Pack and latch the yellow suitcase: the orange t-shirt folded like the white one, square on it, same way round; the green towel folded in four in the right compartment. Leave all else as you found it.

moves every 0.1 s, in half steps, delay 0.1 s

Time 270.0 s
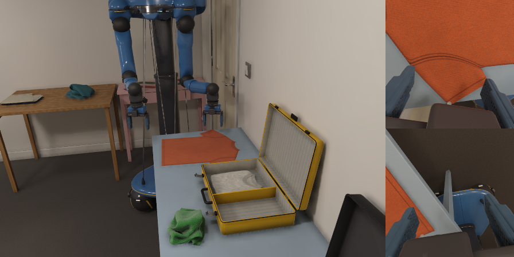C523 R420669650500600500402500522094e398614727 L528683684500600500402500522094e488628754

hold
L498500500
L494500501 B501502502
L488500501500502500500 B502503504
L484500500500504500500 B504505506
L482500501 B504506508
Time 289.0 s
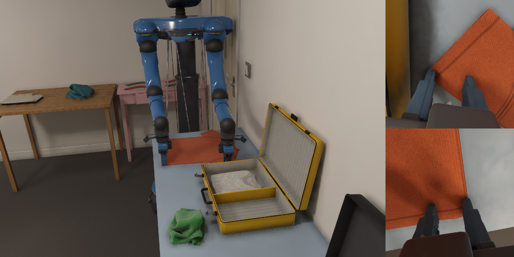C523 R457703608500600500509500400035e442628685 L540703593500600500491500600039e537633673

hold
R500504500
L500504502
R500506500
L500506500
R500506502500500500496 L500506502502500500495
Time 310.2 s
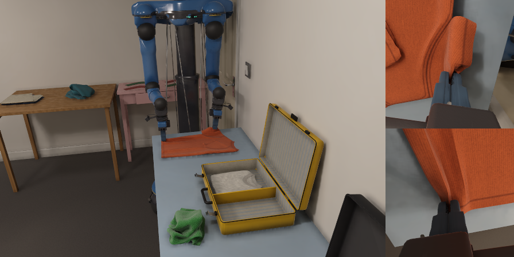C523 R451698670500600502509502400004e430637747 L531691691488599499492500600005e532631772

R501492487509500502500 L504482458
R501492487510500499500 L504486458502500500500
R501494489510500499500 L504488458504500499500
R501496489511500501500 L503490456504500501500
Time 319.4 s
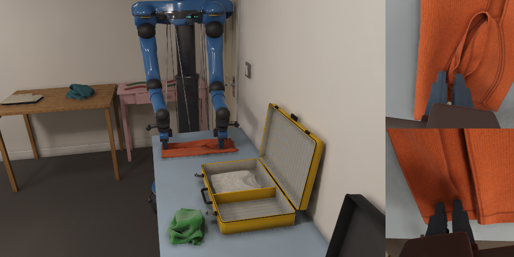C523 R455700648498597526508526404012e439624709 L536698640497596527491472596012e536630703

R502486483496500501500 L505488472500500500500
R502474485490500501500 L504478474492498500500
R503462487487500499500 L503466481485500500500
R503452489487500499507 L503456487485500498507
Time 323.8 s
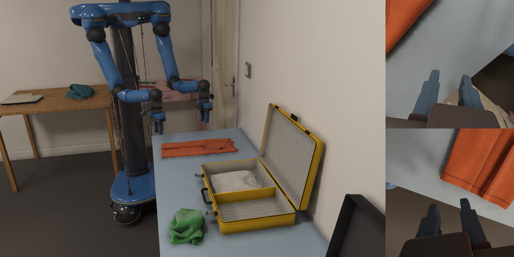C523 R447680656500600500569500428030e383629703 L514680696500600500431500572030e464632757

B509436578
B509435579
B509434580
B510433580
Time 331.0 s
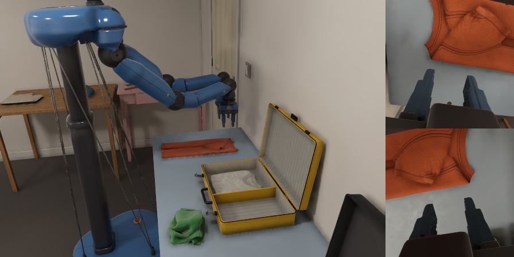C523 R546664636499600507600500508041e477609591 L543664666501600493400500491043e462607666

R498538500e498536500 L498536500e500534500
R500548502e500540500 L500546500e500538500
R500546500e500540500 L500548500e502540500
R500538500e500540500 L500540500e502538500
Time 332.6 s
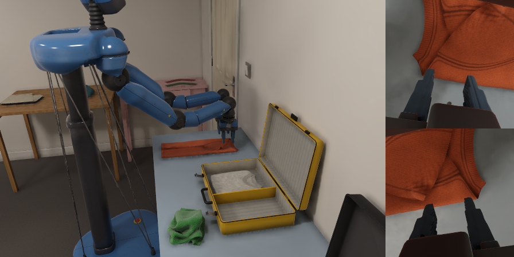C523 R546688636499600507600500508041e477634591 L542688666501600493400500491043e462633666

R502506500 L502508501
R502514500 L502512501
R504520499 L502518501
R504524499 L502524501
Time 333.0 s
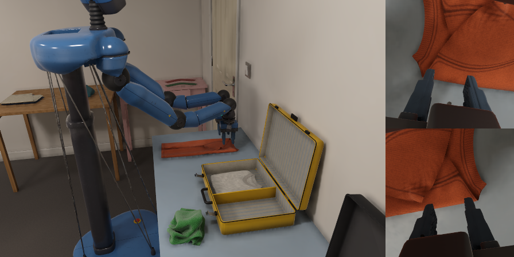C523 R546691636499600507600500508041e477634591 L543690667501600493400500491043e462632666

R506528500 L503526503
R506530500 L505526503
R506528499 L505528503
R504526499 L505526503
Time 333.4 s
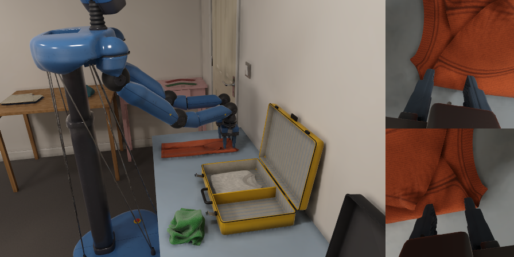C523 R547697636499600507600500508041e479632592 L544696667501600493400500491043e463631667

R504520499 L502520501500500502500
R502514500 L502512500500500502497
L500506500500500500496
L498502500500500498509
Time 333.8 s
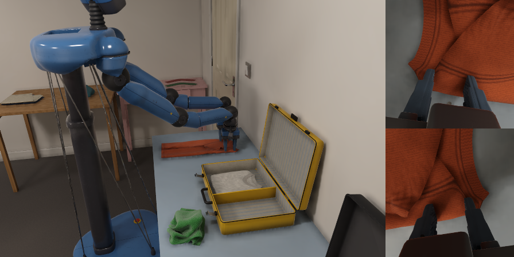C523 R548701635499600507600500508041e480631592 L544701667500600493400499491043e466628667

hold
hold
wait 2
R500500500
hold
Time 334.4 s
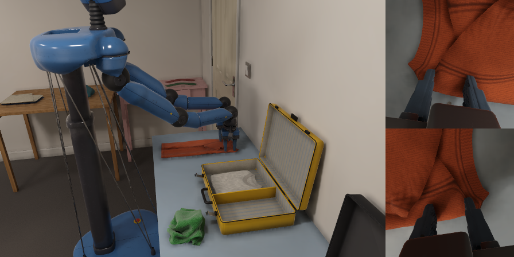C523 R548701636499600507600500508041e480631592 L544701668501600493400500491042e465629667

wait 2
R500502500 L500502500
R500504500 L500504500
R500506500
R500506500 L500502500
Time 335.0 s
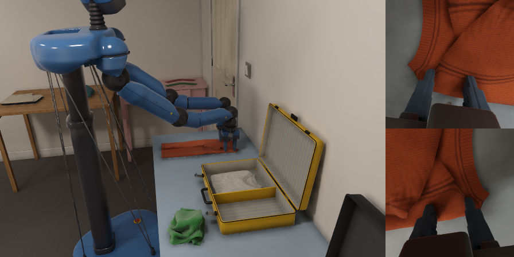C523 R548702636499600507600500508041e480631592 L544701668501600493400500491042e465629667

R498506500 L500504498
L500504498
R500506500 L500504500
L500504500
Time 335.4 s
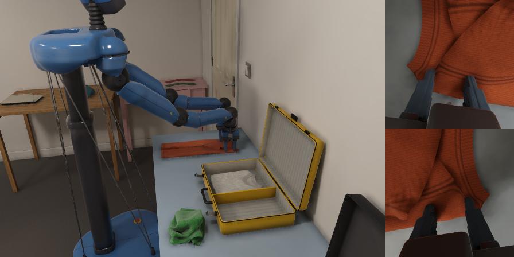C523 R548702636499600507600500509041e480630592 L544702667501600493400500491042e465628667

L500506500
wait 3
R500508500
L500506500
hold
R498508500500500500496 L500506500500500502495
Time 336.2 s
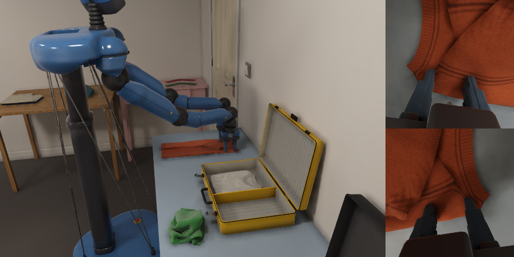C523 R548702636499600507600500509041e481630593 L544702667501600493400500491042e466628667

R496508501 L498506499
R494508500500500500490 L496508499500500500490
R494508500 L494506500
R494508500500500502495 L491506498499500502490
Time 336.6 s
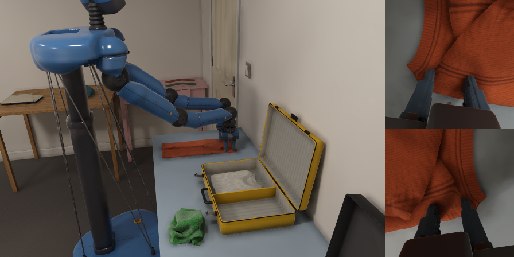C523 R548702636500600507600499509031e480631592 L544702667501600494400500491037e465629667

R491508498 L492508500
R491508498500500500495 L494508500500500500494
R491508498 L492506500
R491508498500500500494 L491508498500500502494
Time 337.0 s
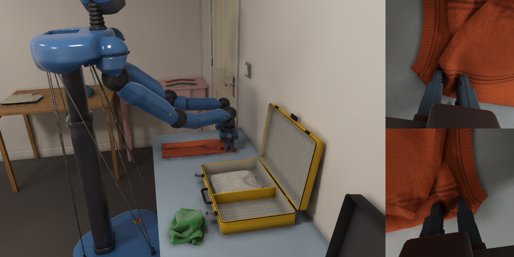C523 R547702636500600507600499509022e478633592 L543702667501600493400500491022e464630667

R491508498 L491508498499500502500
R494508500500500502492 L492508500498500500492
R491508498500500502492 L492508500500500500492
R491508498499500502495 L490508501500500502495
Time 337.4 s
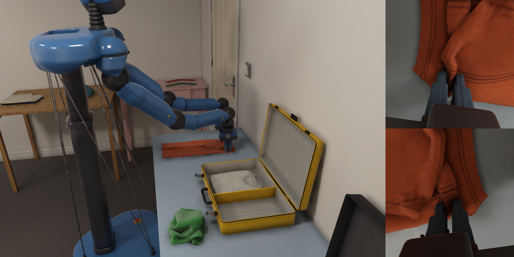C523 R545702636500600507600499509010e477634591 L541702667501600493400500492010e462632667

R493508498499500502495 L492508500499500502495
R496508499 L496510499
hold
hold
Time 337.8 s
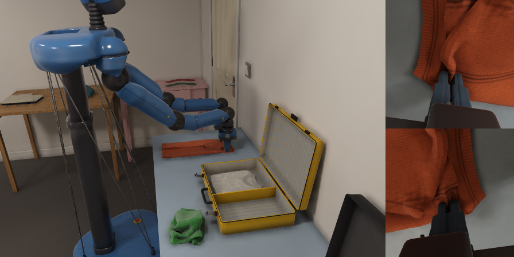C523 R544702636500600507600500508005e476635591 L541702667501600493400500492007e461634666

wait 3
R496498499500500498500 L494498500500500500500
R491486498501500496500 L492488500501500498500
R489474497500500492500 L490474501502500493500
R485464498499500490500 L483464498501500489500
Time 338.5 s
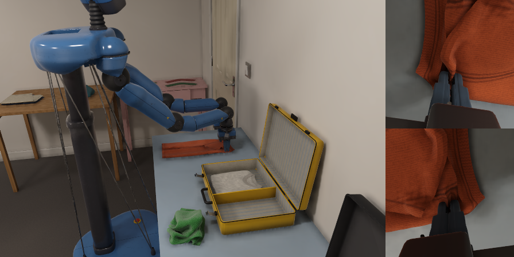C523 R544701636501600507600498509004e474637590 L540701667502600493400501492007e459636666

R479462499500500485500 L479462497500498485500
R477464498501500481500 L477464498501500481500
R474468496501500479500 L475468498501500479500
R470472497501500479500 L472470497501500479500
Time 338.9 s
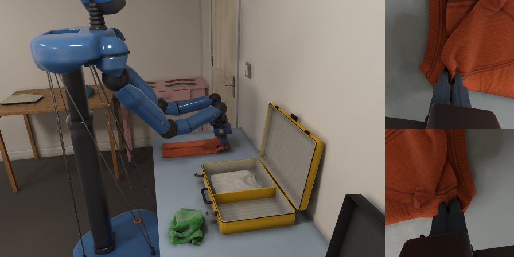C523 R540693635513599508599487508004e465645587 L536693667513599495401513491007e449645665

R470476497502500477500 L470476497502500477500
R470478497502500475500 L468480498504500474500
R467482498501500473500 L467482498502500475500
R467484498501500473500 L467482498502500475500
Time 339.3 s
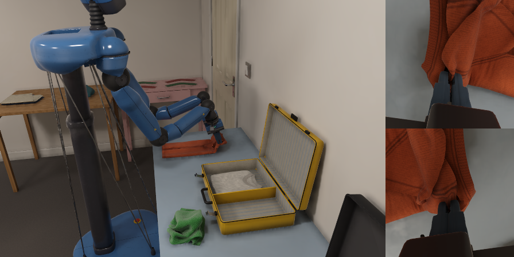C523 R533687634530595510595469508004e453652583 L529687666531595496405531492006e434653664

R472490497501500479490 L473488499503500479500
R481494499500500485500 L481494499502500485500
R492498500 L492498500500500492500
hold
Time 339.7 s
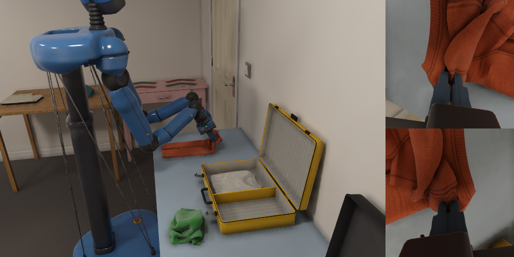C523 R527684634545589510588454508004e443657578 L523684665546589498411545492006e421658664

hold
hold
hold
hold
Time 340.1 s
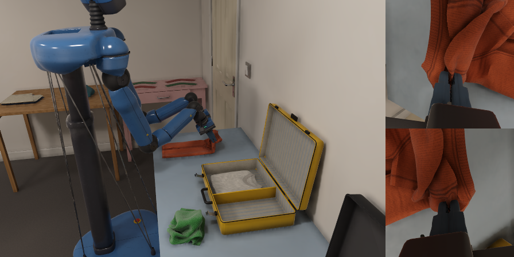C523 R527685634546588510588454508004e443657578 L523684666547588497412546492006e420659664

hold
B499500500
B492501500
B480503500
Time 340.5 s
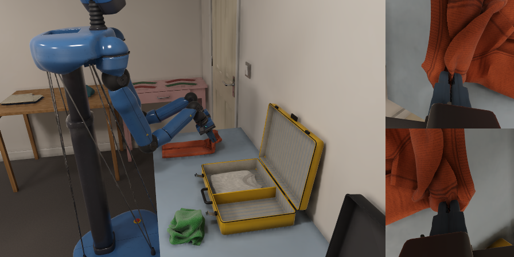C523 R527685634546588510588454508004e443657578 L523684665547588497412546492006e420659664

R494496500501500498500 B466505500
R489492499 B454507500
B446509500
B442509500
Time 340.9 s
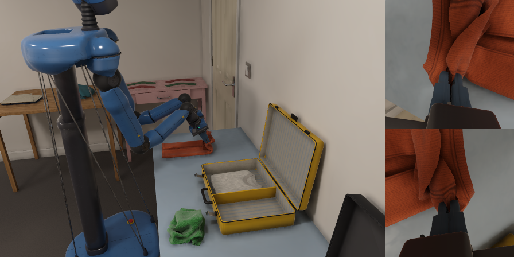C523 R514685633546588511588453508004e429657576 L510685664546589497411546492006e407659662

B443509500
B447508500
B455507500
B466505500
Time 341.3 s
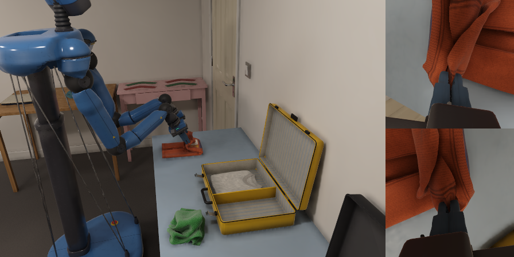C523 R487684631546588511588453508004e403657574 L483684662547588497412547492006e381659660

B478504500
hold
hold
hold
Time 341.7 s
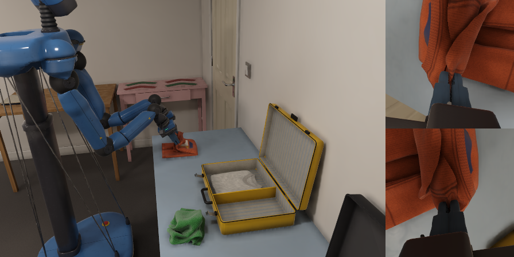C523 R475684630547588511588452508004e392657573 L471684661547588497412547492006e369659660

hold
hold
hold
hold
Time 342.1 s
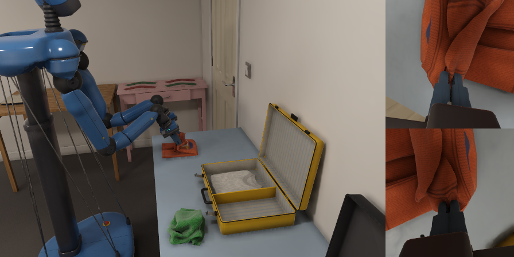C523 R477685630546588511588453508004e393657573 L474685661546589497412546492006e371659660

hold
hold
hold
hold
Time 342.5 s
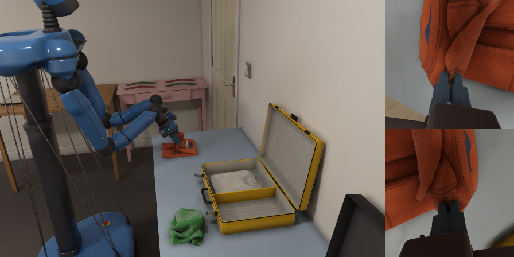C523 R477685630546588511588453508004e392657573 L473684661547588497412546492006e370659660

hold
R498500499500500494500 L498500499501500496500
R498502499501500489500 L498502499501500489500
R496504499500500485500 L496504499500500484500
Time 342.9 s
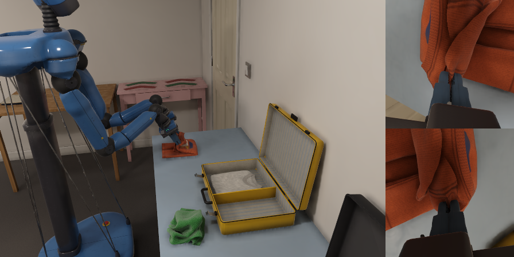C523 R477685630548587511587452508004e392658573 L473684661548588497412547492006e369659659

R494506500501500481500 L494506500501500481500
R494508500503500479500 L494508500503500479500
R496508499503500479500 L496508499503500479500
R498510499501500479500 L496510499501500479500
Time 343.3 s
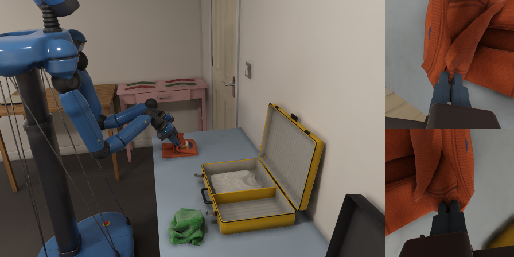C523 R476686630559580512580440507004e386660569 L472686661559580498420559493006e360661659

R498512499501500479500 L498512499501500479500
R496512499501500479500 L498512499501500479500
R498512499501500479500 L496512499503500479500
R498514499503500479500 L496514499503500479500
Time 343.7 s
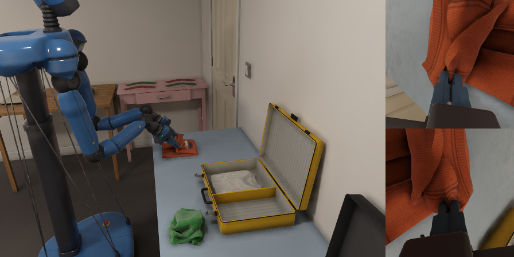C523 R475689629571570513570428506004e380661564 L471688661571570499430571494006e351662659

R498514500503500479500 L498514499501500479500
R498516499501500479500 L498514500501500479500
R498514499501500479500 L498516500501500479500
R498512499502500483500 L498514499502500483500
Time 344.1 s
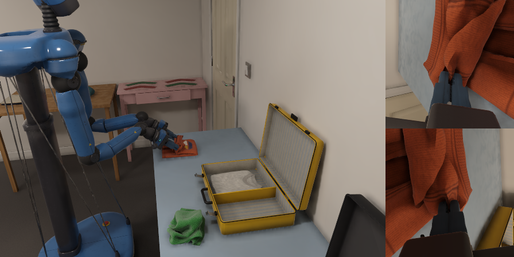C523 R474692629581557514557418505003e376662560 L471691661582558500442581495006e343662658

R500508500501500489500 L498508499501500489500
R500506500 L500504500500500494500
hold
hold
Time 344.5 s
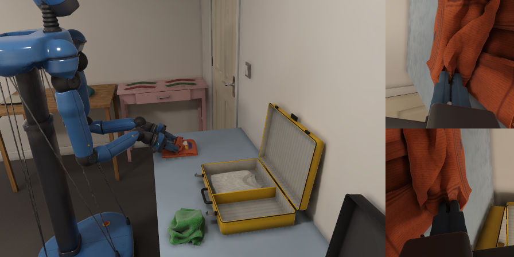C523 R474694629585550514550413504003e374662558 L470694661587550500450587496006e339662658

hold
hold
hold
L500500500
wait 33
R496500499 L496500499
R493498498 L494498500
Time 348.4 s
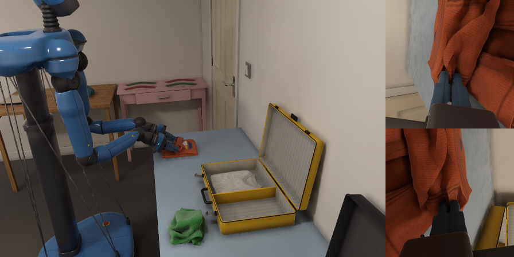C523 R474694629585550514550414504003e374662558 L470694661587550500450587496006e339662658

R489498499 L489498499
R487496499 L487496499
R485496500 L485496500
R485498500 L485498500
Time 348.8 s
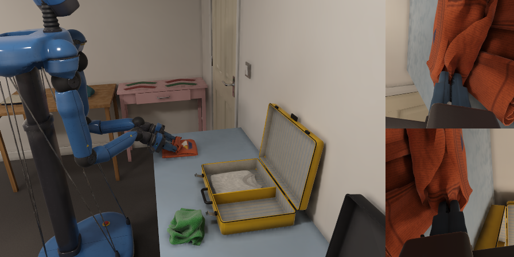C523 R472693629585550514550414504003e373662557 L468693660587550500450587496006e337662658

R485498498 L485498500
R485498498 L487496499
R489498499 L489498499
R494498500 L491500498
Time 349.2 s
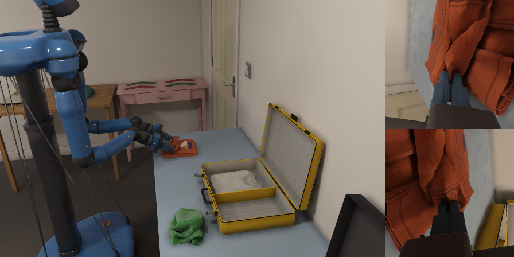C523 R468693629585550514550414504003e372662555 L465693660587550500450587496006e334662658

hold
hold
hold
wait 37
R504494499500500500512 L504492501500500500510
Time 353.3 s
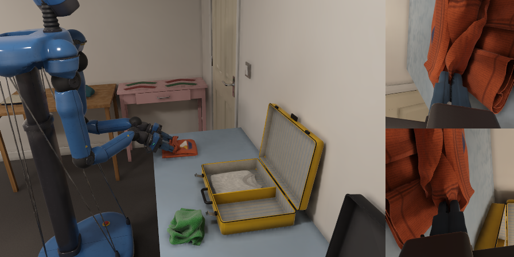C523 R468693629585550514550414504003e371662555 L464693660587550500450587496006e333661658

R508486500500500500528 L509486502500500500525
R504482501 L504484501
R498482500500500500530 L498484499500500500519
R483486498 L481486499
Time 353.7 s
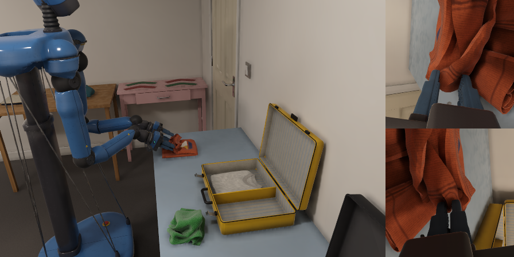C523 R469690629585550514550414504015e372662555 L465690660587550500450587496033e334662658

R468488496500500498513 L468486498
R460488498 L462488497
R462488497 L462488497500500502503
R477486498500500506500 L475486498500500506500
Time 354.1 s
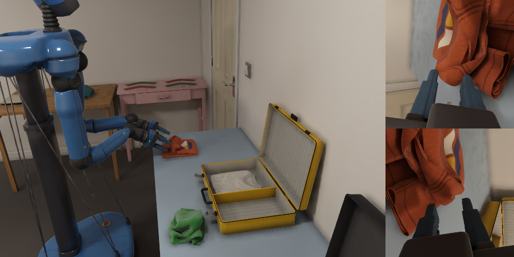C523 R462687628586550514549413505035e370662552 L458687660587550500450587496036e328661658

R487484499499500513500 L489484499499500511500
R496478499500500516500 L496478499498500515500
R498472499499500521500 L496470499499500521500
R496466501498500523500 L496466499500500523500
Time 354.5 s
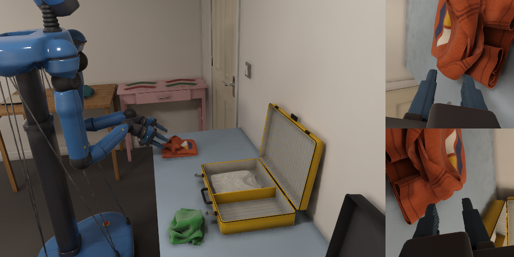C523 R459683628580558514558419505035e369662552 L455683659581558500442581495036e327661658

R496464501498500523500 L496466499498500523500
R496472499498500523500 L498472500498500525500
R496480499498500523500 L498480500498500525497
R500486502498500525500 L502486500498500525500
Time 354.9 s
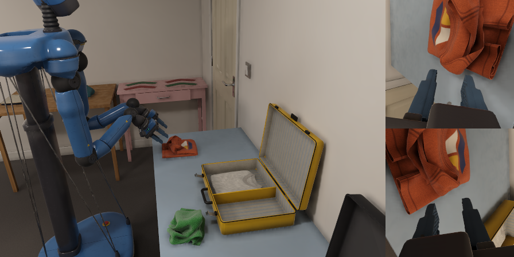C523 R458676628568572513572430506035e373662558 L454676659569572499428569494036e337662658

R509490502498500525497 L506492500498500525500
R517494504498500525500 L517496502498500525500
R526498504496502526500 L526496504498500525500
R532498504496502526500 L533498506499500527500
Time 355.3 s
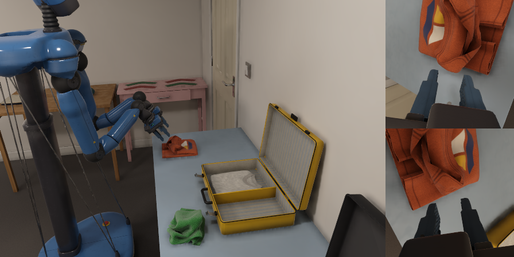C523 R460675628553584512584446507032e381661566 L457674660555584498416554493033e352662659

R534498506498500525500 L534498506498500525497
R528500505499500519500 L528498505497500519500
R519500503499500513500 L519500503499500513500
R508498500500500506497 L509498502500500506500
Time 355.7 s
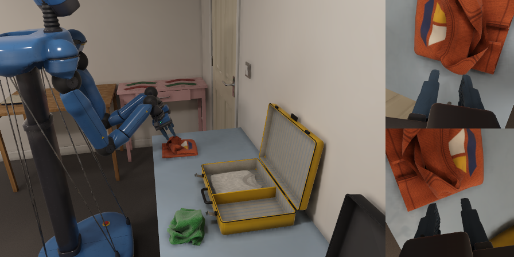C523 R467675629539592510592461508032e392657574 L464674661539592496408539492030e369659660

R502496500500500502497
R498498500500500500497 L498498500500500500500
R500500500500500500497
hold
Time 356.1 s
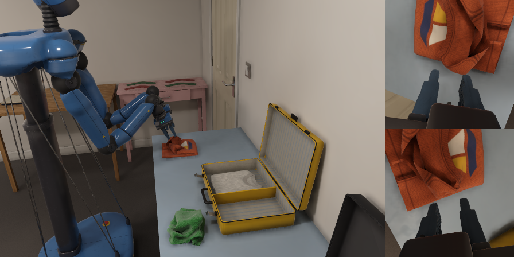C523 R468674630537592510592462508029e394656575 L464674661538593496408537492030e372658660

hold
hold
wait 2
L500500500
R498498500
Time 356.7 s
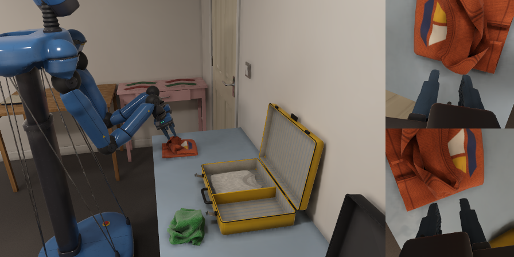C523 R468674630537592510592462508029e394656575 L464674661538593496408537492030e372658660

hold
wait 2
R508502500499500504500 L510500499499500504500
R519502501498500509496 L522502498501500510495
R532504502499500513500 L532506498500500515500
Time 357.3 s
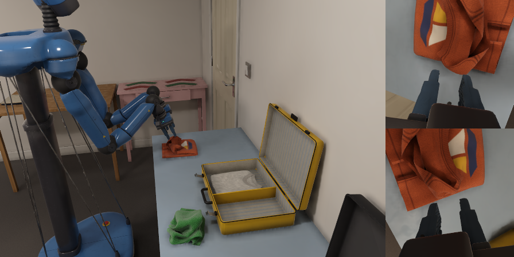C523 R468675630536593510593464508029e395656576 L465674661537593496407536492030e374658660

R536508503500500516493 L539508498498500517492
R536508505499500519500 L539508498499500519500
R534510504499500519500 L534510497498500517497
R532512502499500519500 L531512498498500517500
